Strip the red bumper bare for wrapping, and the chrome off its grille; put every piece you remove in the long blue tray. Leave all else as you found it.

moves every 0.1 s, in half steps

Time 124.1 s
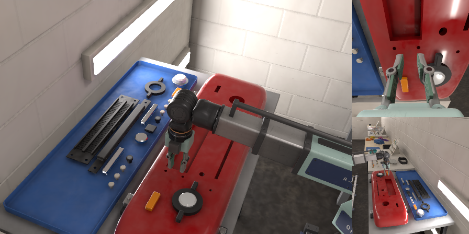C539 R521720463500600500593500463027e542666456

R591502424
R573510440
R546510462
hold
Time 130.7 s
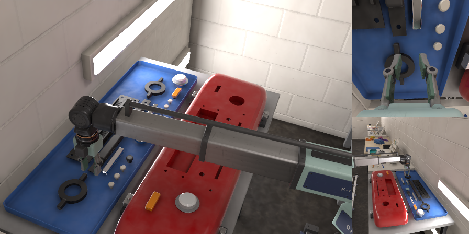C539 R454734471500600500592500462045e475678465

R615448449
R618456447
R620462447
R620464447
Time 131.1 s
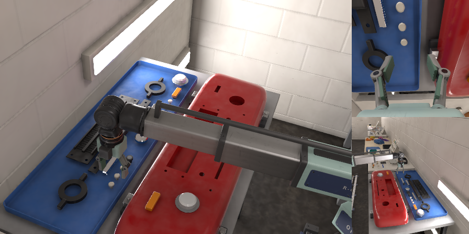C539 R473726462500600500592500462065e495672457

R622468446
R622470446
R624474446
R624476446
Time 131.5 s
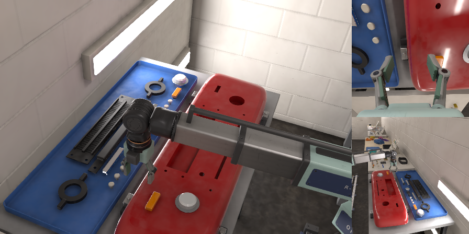C539 R493721454500600500592500462065e515667449

R624480446498498500500
R624482444
R624486444
R622492446
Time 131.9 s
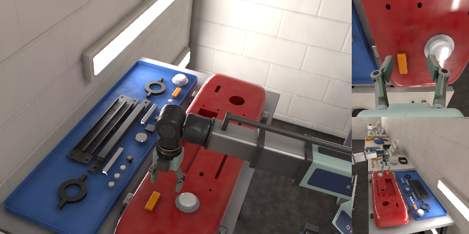C539 R511719446499600500593500463065e535665441

R605504455500500498500
R584512465
R552512477
hold
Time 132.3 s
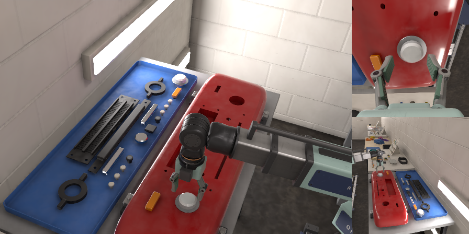C539 R527720439500600500593500463065e550666435

hold
hold
hold
R500522500
R500542500
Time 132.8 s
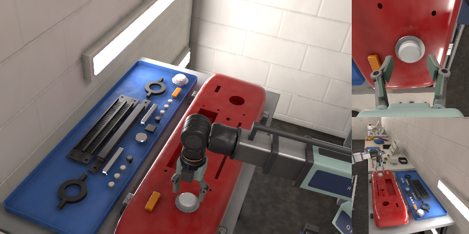C539 R527720439500600500593500463065e551667434

R500550500
R500540500
hold
R500510500
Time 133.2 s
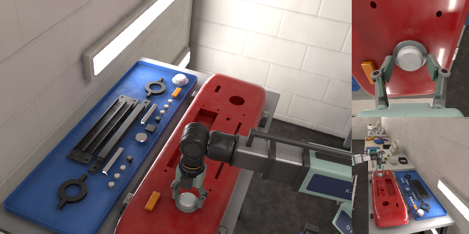C539 R527728439500600499593499463065e551672434

hold
R500500500500500500471
R500500500
hold
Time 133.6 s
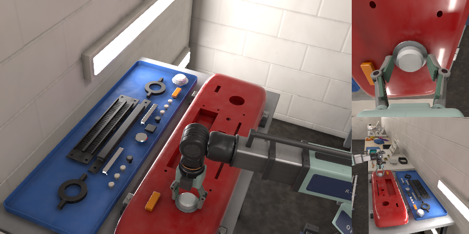C539 R527728439500600499593499463062e551673434

hold
hold
hold
R500498500
R500492500
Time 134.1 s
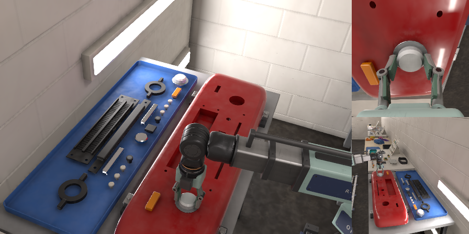C539 R527728439500600500593500463051e551673434

R500480500
R500456500
R500438500
R500446500
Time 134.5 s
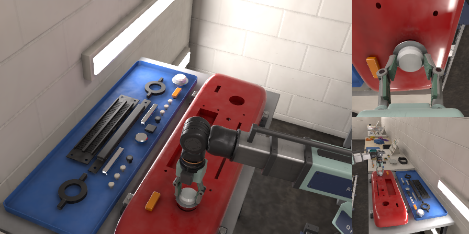C539 R527721439500600499593500463051e551668434

hold
hold
R500498500
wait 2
R476484499
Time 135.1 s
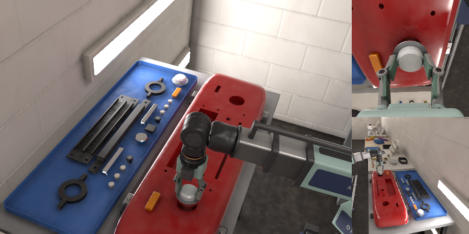C539 R527718439500600499593499463051e551665434

R449470496
R413466495
R388474492
R372488492
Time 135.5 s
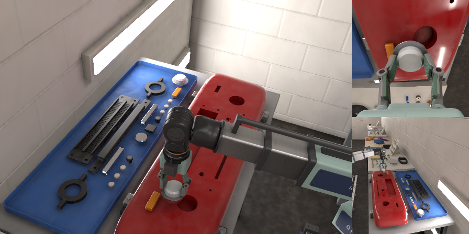C539 R513714438501600500593499463051e540661434

R366498493
R366506491
R368510490
R368516492
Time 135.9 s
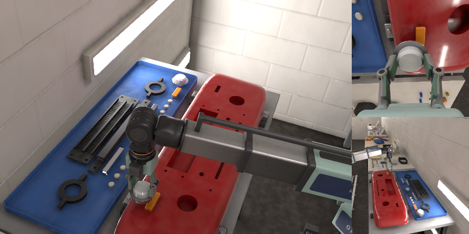C539 R494714437501600499593499463051e518661433

R368522492
R370530492
R372538490
R376546491
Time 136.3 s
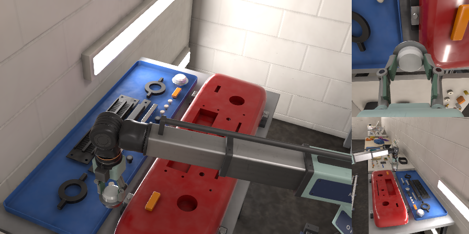C539 R470720435501600499593499463051e497664433

R380558493
R390574494
R404584494
R431588497
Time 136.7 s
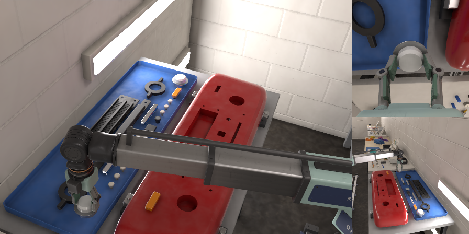C539 R452732434501600499593499463051e479674432

R457580497
R482564498500502502500
R494544499
R498526500
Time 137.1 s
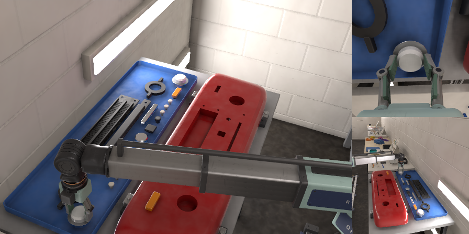C539 R449742434500600500592500462051e473684432

R500512500500500500514
R500504500
hold
hold
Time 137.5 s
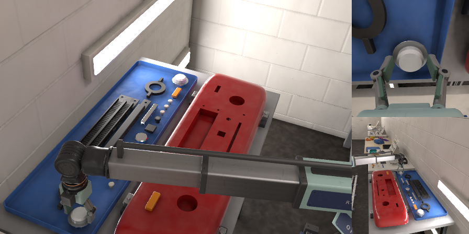C539 R449743434500600499592500462065e473686432

hold
hold
R502474500
R506448501
R532426502
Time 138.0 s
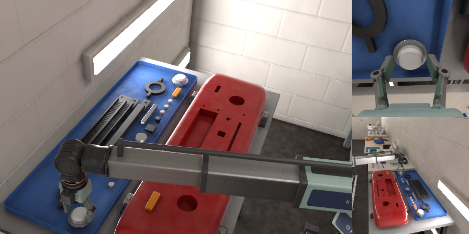C539 R449740434500600500592500462065e474683432

R563422506500500500469
R594432506
R608440509
R616452510
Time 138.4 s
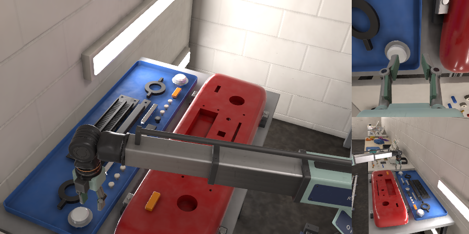C539 R461728435500600500592500462034e486673432

R618458511
R622466511
R624470511
R624478509502498500500
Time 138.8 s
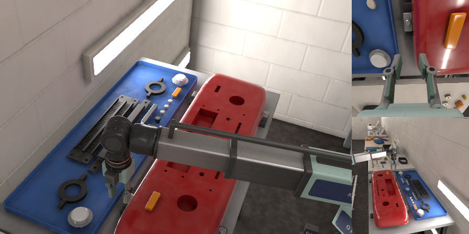C539 R481722437500600499592500462034e505667433

R622484509
R606500509
R582512508
R549514504
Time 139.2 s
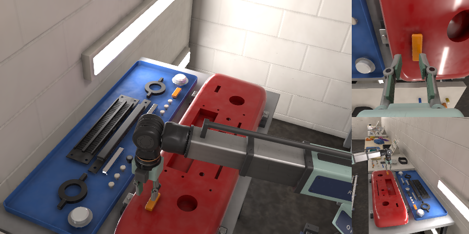C539 R497720438500600500593501463034e524666434

R524510501
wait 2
R500500500
hold
R500508500
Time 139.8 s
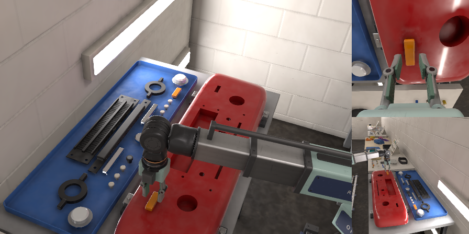C539 R502722438500600500593500463034e526667434

R500526500
R500538500
R500538500
R500526500
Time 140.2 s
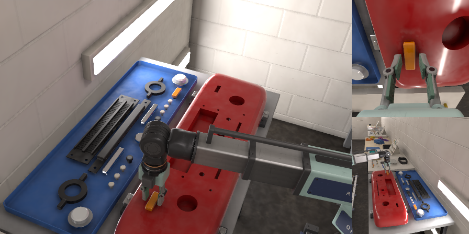C539 R502726438500600500593500463034e526671434

R500514500
hold
hold
R500500500498500500466
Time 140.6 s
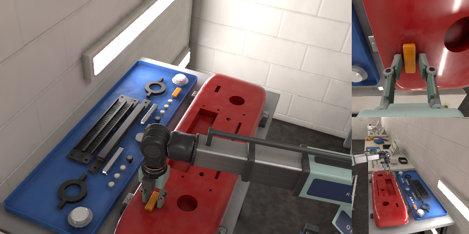C539 R502729438500600500593500463034e526673434

hold
hold
hold
hold
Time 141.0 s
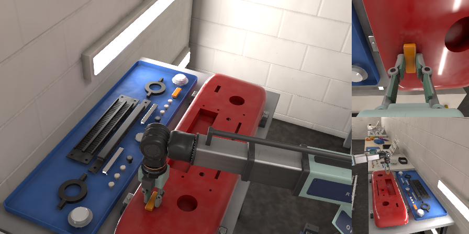C539 R502729438500600500593500463021e526673434

hold
R502496500
R502486500
R502474500
R502454500
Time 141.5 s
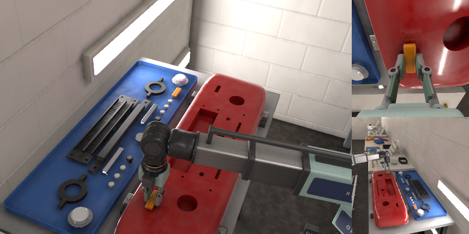C539 R502726438500600500593500463021e527672434

R500458500
hold
hold
hold
hold
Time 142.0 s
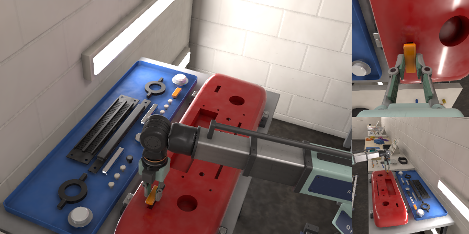C539 R502722438500600499593500463021e526667434

R475492507
R448488517
R417492529
R398504535
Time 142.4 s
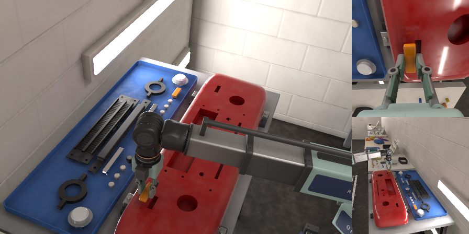C539 R495720440500600499593500463021e520666436

R388518538
R384530539
R388544538
R394556538
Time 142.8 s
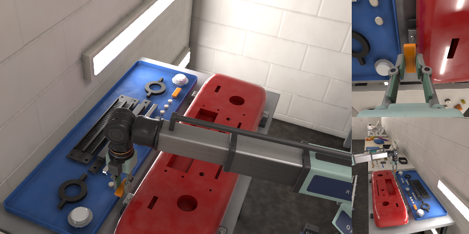C539 R477724446500600499593500463021e501669442

R406572534
R419586528502502500500
R444588519
R465582510
